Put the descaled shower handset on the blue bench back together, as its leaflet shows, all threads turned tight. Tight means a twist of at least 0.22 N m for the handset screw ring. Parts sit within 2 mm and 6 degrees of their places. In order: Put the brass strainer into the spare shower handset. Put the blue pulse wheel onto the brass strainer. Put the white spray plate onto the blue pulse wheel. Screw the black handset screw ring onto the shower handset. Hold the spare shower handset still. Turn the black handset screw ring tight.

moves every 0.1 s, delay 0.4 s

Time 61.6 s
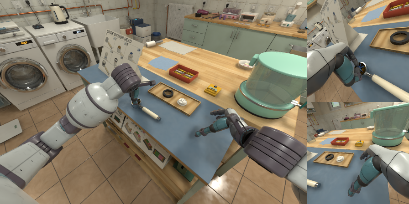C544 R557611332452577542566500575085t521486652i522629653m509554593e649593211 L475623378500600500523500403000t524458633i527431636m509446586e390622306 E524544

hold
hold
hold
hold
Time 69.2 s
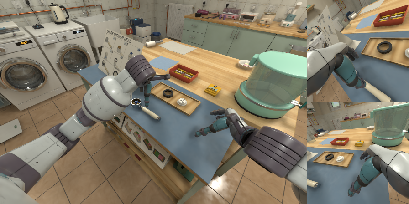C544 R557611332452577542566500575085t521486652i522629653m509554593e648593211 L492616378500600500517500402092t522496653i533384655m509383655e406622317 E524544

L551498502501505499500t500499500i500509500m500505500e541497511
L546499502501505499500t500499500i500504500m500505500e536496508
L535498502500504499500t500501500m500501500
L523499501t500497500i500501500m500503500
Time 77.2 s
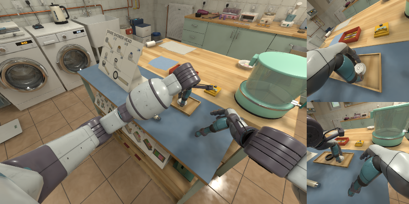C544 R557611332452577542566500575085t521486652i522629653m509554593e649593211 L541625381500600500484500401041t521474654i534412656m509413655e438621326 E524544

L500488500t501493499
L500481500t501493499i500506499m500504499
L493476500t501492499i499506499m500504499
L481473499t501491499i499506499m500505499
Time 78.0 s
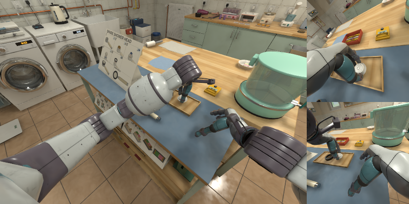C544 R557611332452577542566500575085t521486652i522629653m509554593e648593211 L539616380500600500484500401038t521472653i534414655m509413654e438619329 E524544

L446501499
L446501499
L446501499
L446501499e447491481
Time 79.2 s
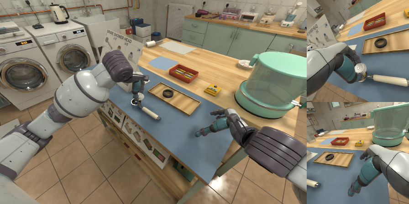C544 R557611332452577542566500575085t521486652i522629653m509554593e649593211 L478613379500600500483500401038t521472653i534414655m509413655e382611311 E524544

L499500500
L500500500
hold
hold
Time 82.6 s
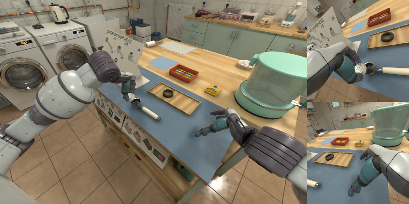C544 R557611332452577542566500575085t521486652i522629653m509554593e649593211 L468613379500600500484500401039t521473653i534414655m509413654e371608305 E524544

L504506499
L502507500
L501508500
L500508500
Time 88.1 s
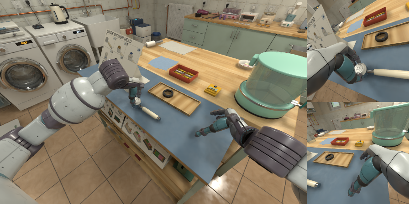C544 R557611332452577542566500575085t521486652i522629653m509554593e649593211 L476619377500600500484500401041t521474653i534413655m508412654e377612305 E524544

L549499527t501510500i500488500m500489500
L551501528t500508500i500491500m500491500
L550501527t500505500
L548501525
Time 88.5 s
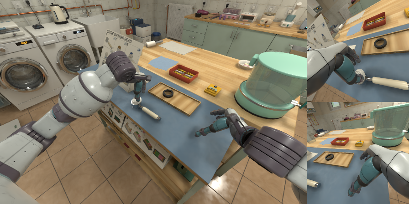C544 R557611332452577542566500575085t521486652i522629653m509554593e649593211 L484614382500600500483500401052t521479653i534407655m509407654e385613312 E524544

L544501523
L534501518
L523500513
L511501506
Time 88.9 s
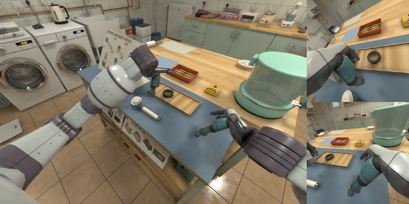C544 R557611332452577542566500575085t521486652i522629653m509554593e648593211 L507614394499600499484499401072t521488653i534396655m509396654e411614326 E524544

L504500502
hold
hold
hold
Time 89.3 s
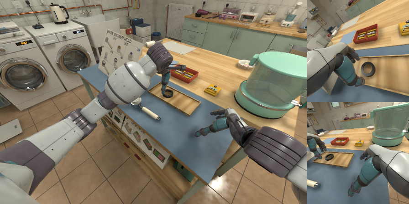C544 R557611332452577542566500575085t521486652i522629653m509554593e648593211 L517614400499600499484499401072t521488653i534396655m509396654e421614330 E524544

hold
hold
hold
hold
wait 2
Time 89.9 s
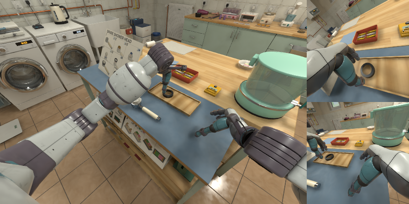C544 R557611332452577542566500575085t521486652i522629653m509554593e649593211 L517614400500600500484500401072t521488653i534396655m509396654e422614330 E524544

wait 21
L507507499
L514515498
L515523497e505507496
L510524498
L503520499
L501514500
L500508500
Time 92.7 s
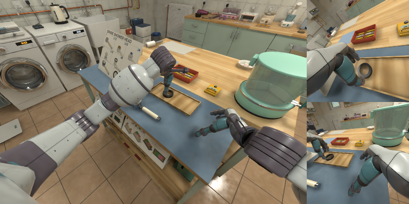C544 R557611332452577542566500575085t521486652i522629653m509554593e648593211 L521620399500600500484500401072t521488653i534396655m509396654e424616329 E524544

hold
hold
hold
Lm501499500
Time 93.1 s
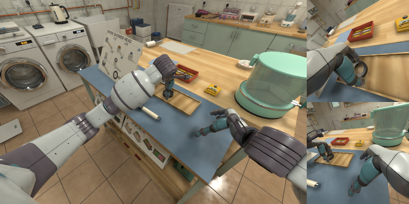C544 R557611332452577542566500575085t521486652i522629653m509554593e649593211 L522626399500600500484500401072t521488653i534396655m509396654e423618327 E524544

hold
hold
hold
hold
hold
hold
hold
Lm500500501
hold
hold
Lm499499500
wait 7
Lm501500500
hold
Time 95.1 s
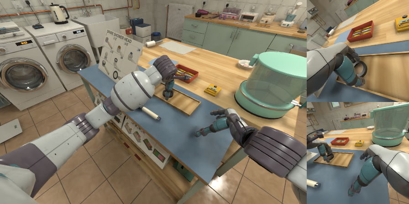C544 R557611332452577542566500575085t521486652i522629653m509554593e649593211 L522626399500600500484500401073t521489653i534396655m509395655e423618327 E524544

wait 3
Rt500503501i500490502 L500501500500501500500t500497500i500502500m500503500
Rt500506501i500487502 L500500500500502500500t500494500i500506500m500506500
Rt500509501i500485501 L500500500500502500500t500490500i500509500m500510500
Rt500510500i500488500 L500500500500502500500t500495500i500506500m500506500
Rt500510500i500489500 L500500500500502500500t500495500i500502500m500502500
Rt500510500i500490500 L500499500500502500500t501490499i499503499m500502499
Rt500511500 L500493500t501486498i499505499m499504498
R499500501t500511500i500494500 L499484500500499499500i499506499
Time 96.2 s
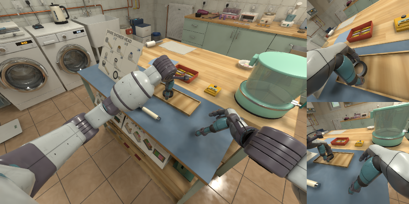C544 R557611332452577542566500575070t522494653i522614654m509554593e649593211 L522626399500600500481500402061t521483653i534402655m509403655e423617327 E524544

R492501503t500511500 L498471499500497499500t500486499i500509500m500508499
R483502507t500502500i500496500e492509519 L495465497500495500500i500509499
R472504511t500505500i500491500m500500497e485516531 L480470490500490500500
R463505515t500501500i500499500m500501500e479521539 L463482483499484500500t501486498m500506499
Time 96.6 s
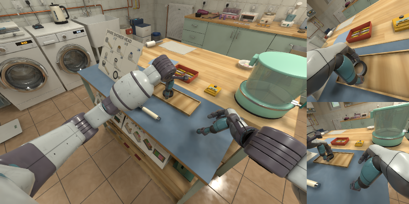C544 R557611332452577542566500575051t522507653i522603654m509554593e649593211 L522624399500600500479500402059t522481653i533401654m509402654e423617328 E524544

R456506518i499500500m500500501e472525546 L451494477499481501500
R454506519t500502500i500504500e469524546 L449498476500481501500
R458506517i500502500e470521541 L454502477499483501500
R464506514e473517534 L460501481499485501500e469494493
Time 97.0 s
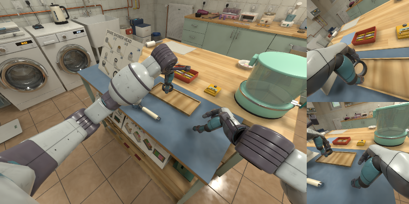C544 R551612334451577542566500575042t522513653i522597654m509554592e645596218 L519613398501600501487501401058t521482653i534403654m509404654e423614330 E524544

R467505513e474515531 L464501482499486501500e453469505
R466505514e472514531 L462500482499485501500e438445512
R463504515e470513531 L458500481499484501500e436435510
R462506515e469512530 L456501480499484500500e442437504
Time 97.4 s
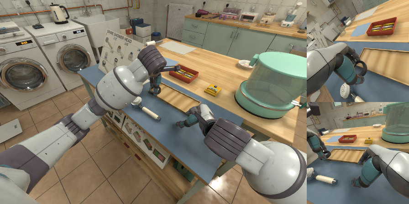C544 R534615341451577542566500575040t522516653i522598654m509554593e634606235 L500611388501600501513501401058t521482653i534403654m509404654e412617324 E524544

R463506515e468511529 L456501479499484500500e448441498
R468504513e473508524 L462501482498486500500e459452496
R476503509e480505518 L471500487498489500500e472465495
R487502505 L483500492498494500500e485480497
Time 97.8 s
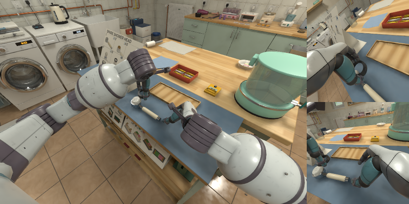C544 R520617347451577542566500575040t522516653i522599654m509554593e623611248 L485611381500600501533501406058t521482653i534403654m509404654e391599327 E524544

R495501502 L493500496499497500500e493491499
L499500499
hold
hold
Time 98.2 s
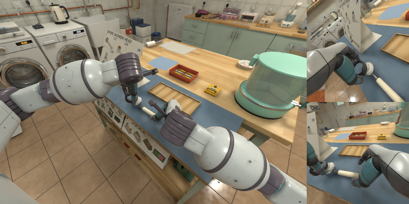C544 R507618353452577542566500575040t522516653i522599654m509554593e612615258 L470612373500600501550501414058t521482653i534403654m509404654e374580326 E524544

R500500500
hold
Le499490502
L501500500e497482504
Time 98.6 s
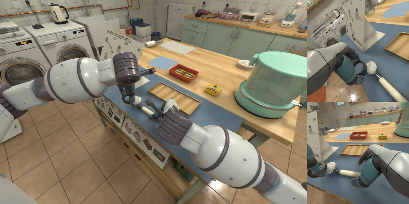C544 R505618353452577542566500575040t522516653i522599654m509554593e610615259 L468611372500600500553500415058t521482653i534403654m509404654e372577325 E524544

Le495479504
L500500500t502485498i498507499e496479504
Le496478504
Le496479503
Le497480503
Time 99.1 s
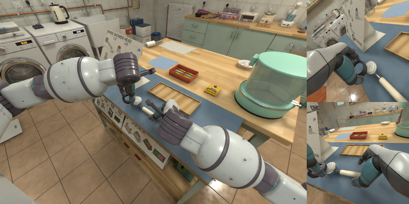C544 R505619353452577542566500575040t522516653i522599654m509554593e610615259 L468612373500600500553500415058t521482653i534403654m509404654e371572326 E524544

Le498480503
Le498481503
Le497482502
Le498482502
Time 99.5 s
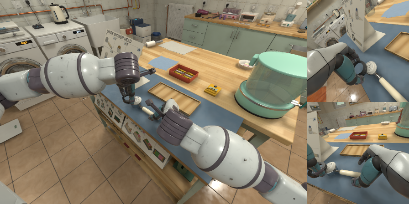C544 R505619353452577542566500575040t522516653i522599654m509554593e610615259 L468612372500600500553500415058t522482653i533402654m509403654e370566328 E524544

Le498482502
Le501481503
Le501480503
Le499480502
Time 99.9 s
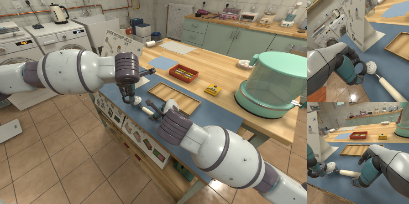C544 R505619353452577542566500575040t522516653i522599654m509554593e610615259 L468612373500600500553500415058t522481653i533402654m509403654e369558329 E524544

Le501482502
Le501482502
Le502484502
Le503484502
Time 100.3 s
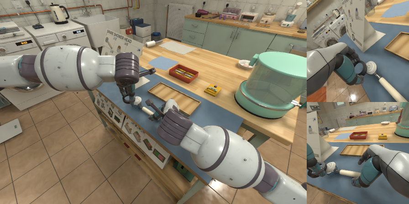C544 R505619353452577542566500575040t522516653i522599654m509554593e610615259 L468612372500600500553500415058t522481653i533402654m509403654e369549330 E524544

Le503482502
Lt500486498e503479502
Le504481502
Le503481502
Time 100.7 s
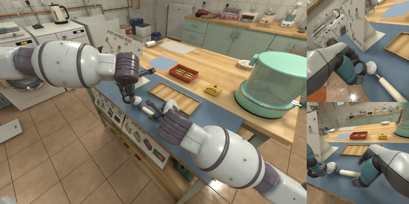C544 R505618353452577542566500575040t522516653i522599654m509554593e610615259 L468612372500600500553500415058t522481653i533402654m509403654e370543331 E524544

Re500500499 Le503481501
Le503479500
Le504479501
L499500500
